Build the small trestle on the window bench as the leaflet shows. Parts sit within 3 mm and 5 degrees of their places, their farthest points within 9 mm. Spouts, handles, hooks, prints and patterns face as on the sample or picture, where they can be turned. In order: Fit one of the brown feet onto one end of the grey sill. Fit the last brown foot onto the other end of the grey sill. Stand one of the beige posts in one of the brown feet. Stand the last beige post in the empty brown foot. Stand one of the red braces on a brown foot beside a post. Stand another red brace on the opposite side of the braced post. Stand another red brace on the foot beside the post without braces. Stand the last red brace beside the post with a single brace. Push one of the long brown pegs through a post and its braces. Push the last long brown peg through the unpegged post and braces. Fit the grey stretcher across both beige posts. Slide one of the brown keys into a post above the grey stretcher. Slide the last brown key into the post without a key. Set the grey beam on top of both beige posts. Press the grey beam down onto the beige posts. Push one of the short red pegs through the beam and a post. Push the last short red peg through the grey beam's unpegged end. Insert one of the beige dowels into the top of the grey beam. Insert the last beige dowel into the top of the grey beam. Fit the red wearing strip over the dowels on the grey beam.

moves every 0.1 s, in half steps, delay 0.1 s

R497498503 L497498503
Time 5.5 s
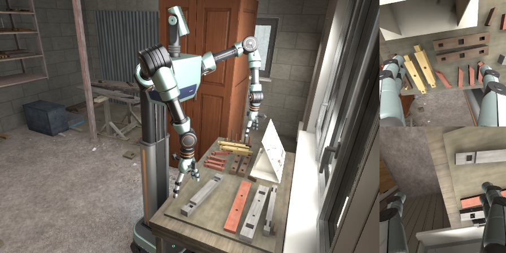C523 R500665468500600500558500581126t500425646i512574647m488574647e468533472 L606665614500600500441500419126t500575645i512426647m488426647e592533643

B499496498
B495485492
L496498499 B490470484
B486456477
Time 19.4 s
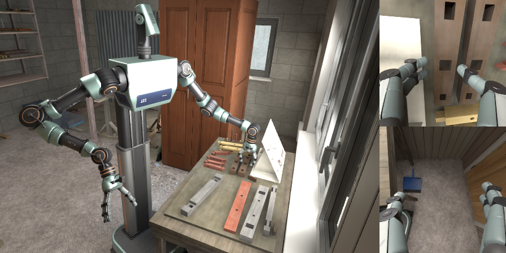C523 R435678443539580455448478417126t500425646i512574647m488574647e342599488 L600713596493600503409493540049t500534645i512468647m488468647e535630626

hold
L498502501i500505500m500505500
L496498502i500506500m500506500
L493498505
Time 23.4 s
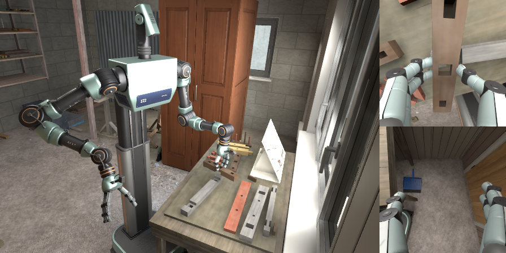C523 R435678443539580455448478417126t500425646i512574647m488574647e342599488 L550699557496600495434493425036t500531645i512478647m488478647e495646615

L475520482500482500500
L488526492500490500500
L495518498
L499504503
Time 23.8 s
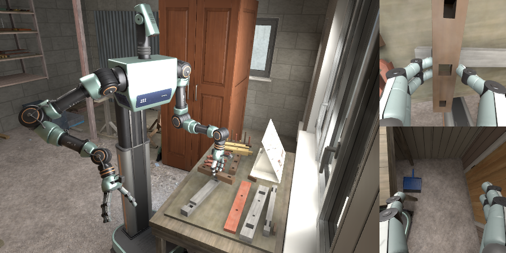C523 R435678443539580455448478417126t500425646i512574647m488574647e342599488 L545704553496600495444494417036t500531645i512478647m488478647e491647612

hold
hold
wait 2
L502498504
hold
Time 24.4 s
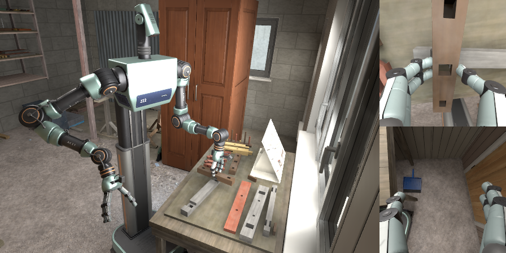C523 R435678443539580455448478417126t500425646i512574647m488574647e342599488 L545704553496600494444493418036t500531645i512478647m488478647e491647612

hold
hold
L502500506502500499500
L504500509504500498500
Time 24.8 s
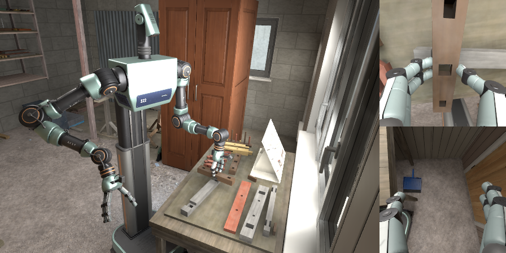C523 R435678443539580455448478417126t500425646i512574647m488574647e342599488 L546705553497600495444494418036t500531645i512478647m488478647e491647612

L504500509
hold
hold
hold
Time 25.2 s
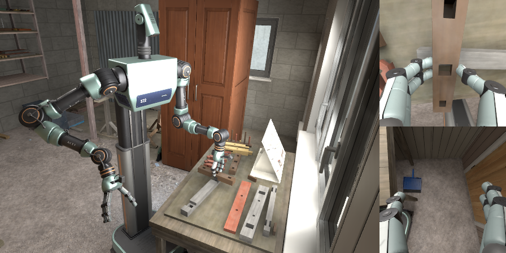C523 R435678443539580455448478417126t500425646i512574647m488574647e342599488 L546705554497600496444495418036t500531645i512478647m488478647e491647612

L498504501
L498512501
L498512501
L499510503
L501510502
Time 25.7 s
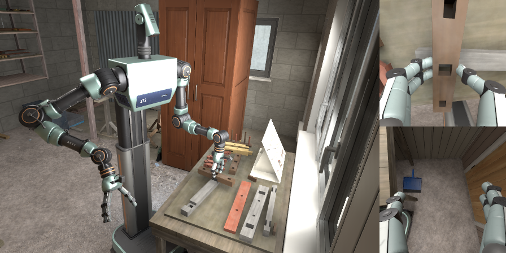C523 R435678443539580455448478417126t500425646i512574647m488574647e342599488 L546708554497600496444495418036t500531645i512478647m488478647e491647612

L499510503
L499506503
L499504503502500499500
hold
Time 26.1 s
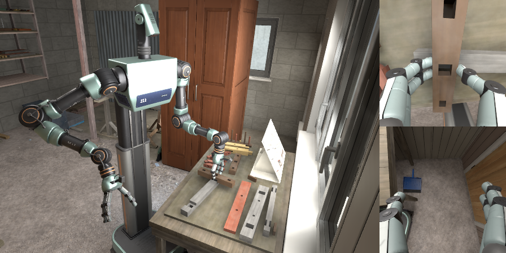C523 R435678443539580455448478417126t500425646i512574647m488574647e342599488 L546709554497600496444495418036t500530644i512477647m488477647e491647612

hold
L499502503501500497500
L500502504503500497500
L500506504
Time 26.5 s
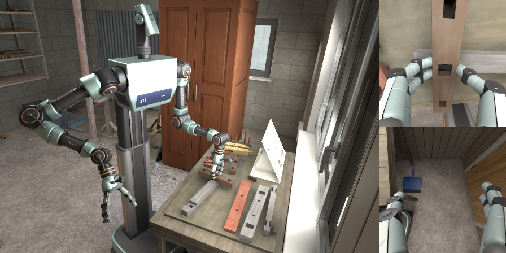C523 R435678443539580455448478417126t500425646i512574647m488574647e342599488 L546709554498600497444497418036t500530644i512477647m488477647e490647611

L502508504
hold
hold
hold
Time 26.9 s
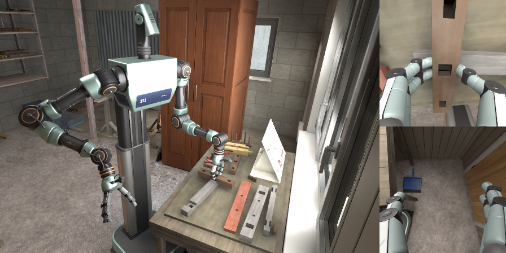C523 R435678443539580455448478417126t500425646i512574647m488574647e342599488 L546710554499600498444498417036t500530644i512477647m488477647e490647611

L499504503
L499510503497500499500
L499514503
L500514504
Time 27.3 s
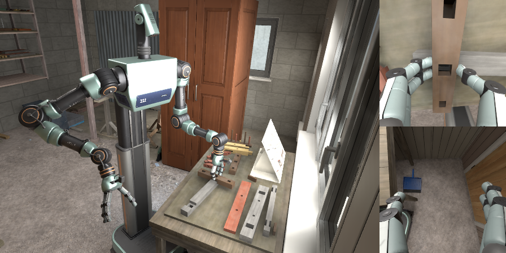C523 R435678443539580455448478417126t500425646i512574647m488574647e342599488 L546711554499600497444497417036t500530644i512477647m488477647e490647611

hold
hold
L499504503t500484496i500514496m500514496
L499500503t500501500i500501500m500501500
L499498503t500501500i500499500m500499500
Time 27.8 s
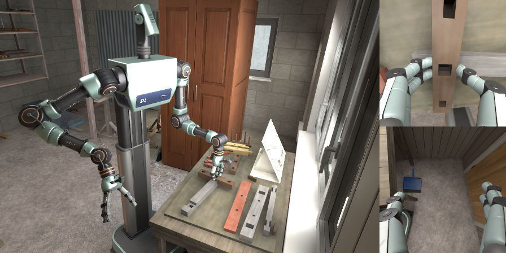C523 R435678443539580455448478417126t500425646i512574647m488574647e342599488 L546712554499600497444497418037t500531645i512477647m488477647e490647611

L499496503t500502500i500497500m500497500
L499486503t500502500i500496500m500496500
L499476503t500496500i500505499m500505499
L497476499504500498500t500482497i500516496m500515496
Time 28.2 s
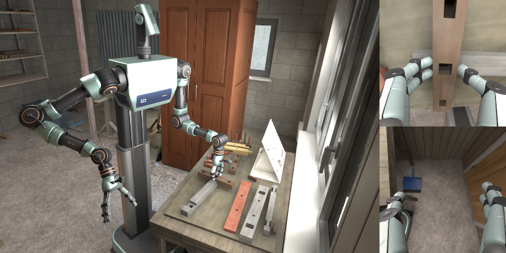C523 R435678443539580455448478417126t500425646i512574647m488574647e342599488 L546710554499600497444497418043t500534645i512474647m488474647e490647612

L494486496506500498500t500471491i500524492m500524492
L497492497504500498500t500500501i500501501m500501501
L498498501t500503503i500495503m500495503
L501506502t500504505m500492504
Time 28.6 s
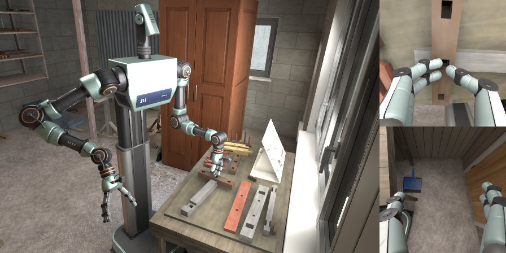C523 R435678443539580455448478417126t500425646i512574647m488574647e342599488 L545708553500600500444500417013t500518642i512488644m488488644e488647609

L499514503t500499501
L499518503i500500501
L499520503t500490496i500508497m500509497
L499522503t500481492i500515494m500515494
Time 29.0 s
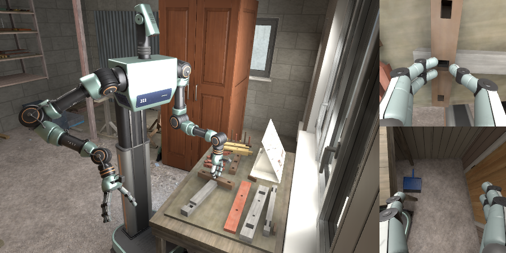C523 R435678443539580455448478417126t500425646i512574647m488574647e342599488 L545710553501600500444500417019t500520645i512484646m488484646e488647609

L499522503i500515495m500514495
L500522504t500490496i500506499m500506499
L502520506t500501500i500498502m500497502
L500516506t500504502i500495503m500493503
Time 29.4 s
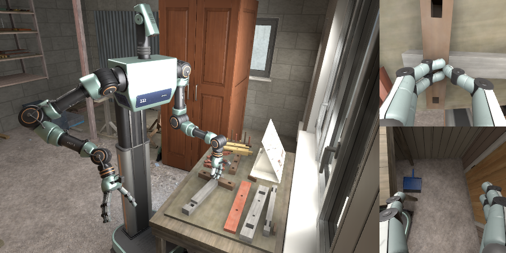C523 R435678443539580455448479417126t500425646i512574647m488574647e342599488 L545713553501600500444500417000t500509641i512496642m488497642e489647609

Lt500506503i500494503m500492503
Lt500508504i500492504m500491504
Lt500509504i500491504m500491504
L500512506t500510504m500490504
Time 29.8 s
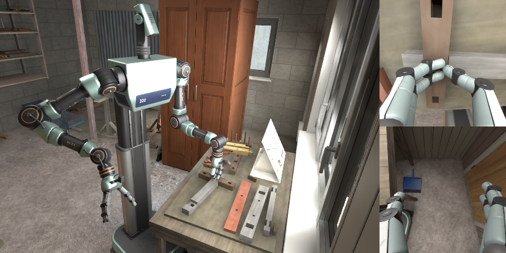C523 R434678443539580455448478417126t500425646i512574647m488574647e342599488 L545714553501600499444500417000t500509641i512496642m488496642e489647609

L498500505t500511504i500490504
L497482503500500500500m500490504
L500464504500502500500t500513504i500487504m500487504
L506454508499506498500t500516502i500481502m500481502
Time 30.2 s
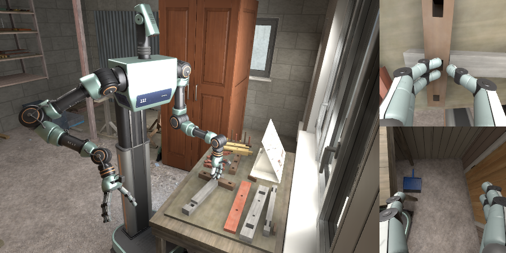C523 R435678443539580455448478417126t500425646i512574647m488574647e342599488 L545711553501600499443500418015t500519644i512487646m488486645e488647609

L514468522500516500500t500520501i500476501m500477501
L524486536500524500500i500481500m500481500
L534494544500532500500
L539494551500536500500
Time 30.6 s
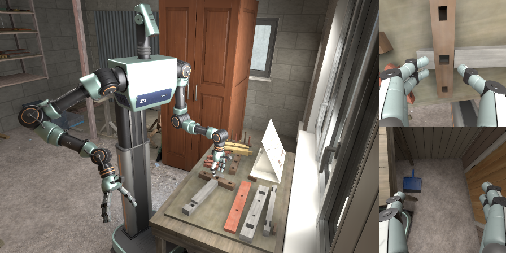C523 R435678443539580455448479417126t500425646i512574647m488574647e342599488 L549705558501600500433500426057t500538646i512464647m488464647e493646616

L540494553500538500500
L537494552500538500500t500501500
L537494552500538500500
L537494552500538500500
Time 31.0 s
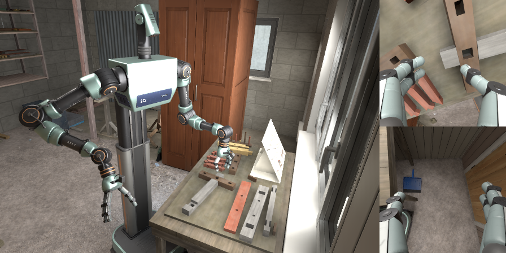C523 R435678443539580455448478417126t500425646i512574647m488574647e342599488 L558704569501600500414500448062t500540646i512461647m488461647e503643628

L537494552500538500500
L537494552500538500500
L537494552500538500500
L539494551500538500500
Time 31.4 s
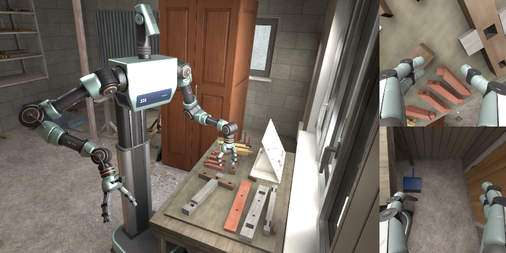C523 R435678443539580455448478417126t500425646i512574647m488574647e342599488 L566703580500600500403500475062t500540646i512461647m488461647e512637639

L539494551500538500500
L537494552500538500500
L537494552500536500500
L537494552500536500500
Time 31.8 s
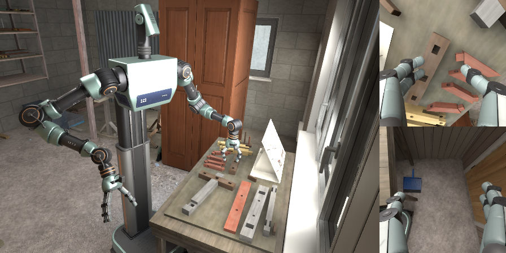C523 R435678443539580455448478417126t500425646i512574647m488574647e342599488 L574702591500600500400500504062t500540646i512461647m488461647e520629648

L536492550500536500500
L533494547499536498500
L527494538499530498500
L518496527500520500500
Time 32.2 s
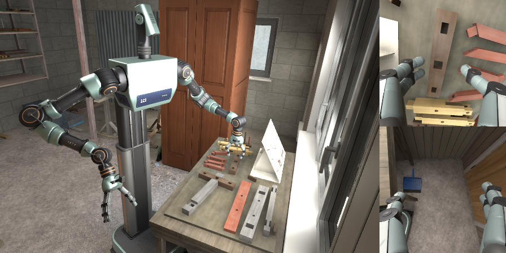C523 R435678443539580455448478417126t500425646i512574647m488574647e342599488 L582701601500600500405500530062t500540646i512461647m488461647e526622654

L510496513
hold
hold
hold
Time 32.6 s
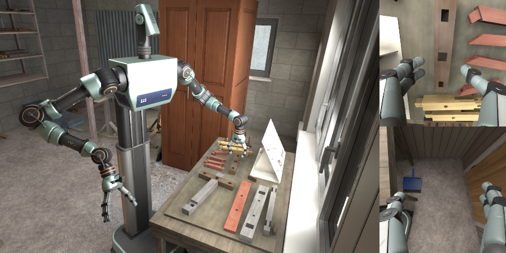C523 R435678443539580455448478417126t500425646i512574647m488574647e342599488 L584701603500600500407500536062t500540646i512461647m488461647e527621654

hold
hold
L496500502
L496500500500502500500
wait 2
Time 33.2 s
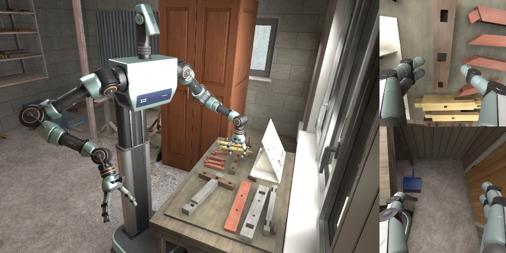C523 R435678443539580455448478417126t500425646i512574647m488574647e342599488 L584701603500600500407500536062t500540646i512461647m488461647e527621654

hold
L501514502
L501532502
L501540502502500499500
L500540500
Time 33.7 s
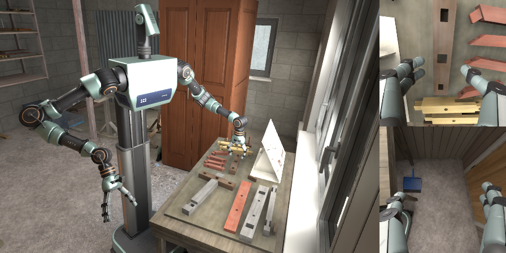C523 R435678443539580455448478417126t500425646i512574647m488574647e342599488 L584705603500600500407500536062t500540646i512461647m488461647e525625651

L500534500
L499530503t500496500i500504500m500504500
L499526503t500495500i500505500m500505500
L500524500t500495500i500505500m500505500
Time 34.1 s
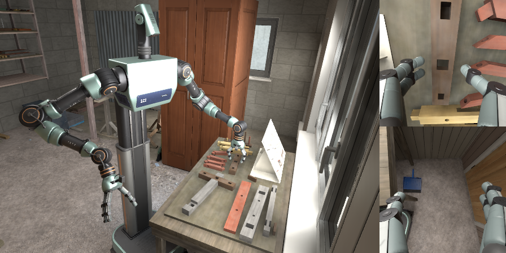C523 R435678443539580455448478417126t500425646i512574647m488574647e342599488 L584713603500600501407500536059t500539646i512463647m488462647e523629646

Lt500495500i500505500m500505500
L499502503t500495500i500505500m500505500
Lt500495500i500506500m500505500
Lt500495500i500506500m500505500
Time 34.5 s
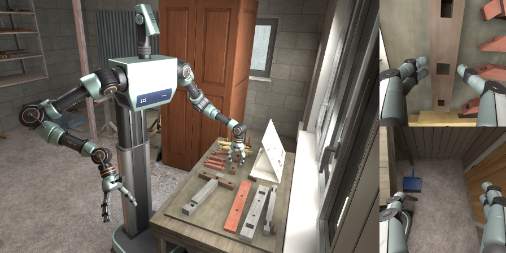C523 R435678443539580455448478417126t500425646i512574647m488574647e342599488 L584715603500600501407500536047t500532646i512469647m488468647e523630645

Lt500495500i500506500m500505500
L498500501t500495500i500506500m500506500
Lt500500499i500501500m500506500
Lt500493498i500506498m500505499
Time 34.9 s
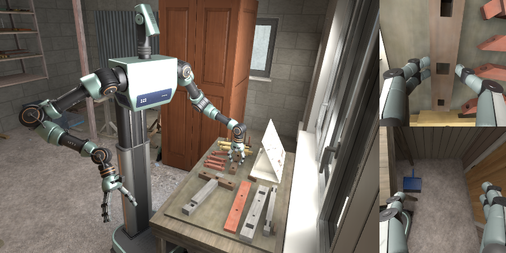C523 R435678443539580455448478417126t500425646i512574647m488574647e342599488 L584715603500600501407500536040t500530646i512473647m488474647e523630645

L498496501t500480494i500515495m500513496
L498480501t500469488i500523492m500521493
L498462501t500467485i500525491m500524491
L498448501t500467486i500526491m500525491
L497446497499502498500
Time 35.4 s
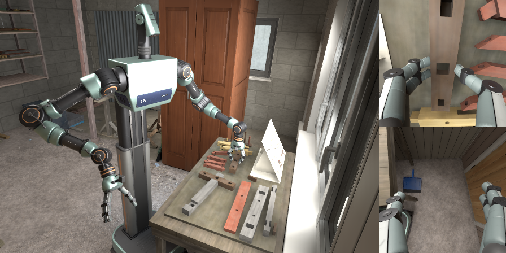C523 R435678443539580455448478417126t500425646i512574647m488574647e342599488 L584711603500600501407500536036t500527645i512474647m488474647e524627649

L491460489500510500500t500468486
L484478478500518500500i500527490
L479488466500526500500
L476492458500532500500
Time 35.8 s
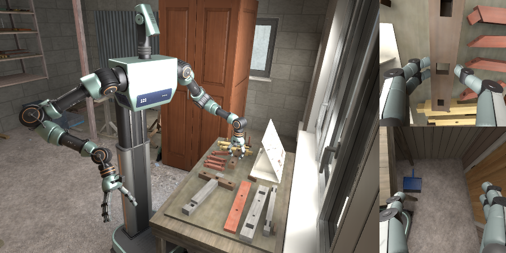C523 R435678443539580454448478417126t500425646i512574647m488574647e342599488 L582704600501600501411500545036t500527645i512474647m488474647e524626650

L472492455501534502500
L472492455501534502500
L472492455498536501500
L472492455498536501500
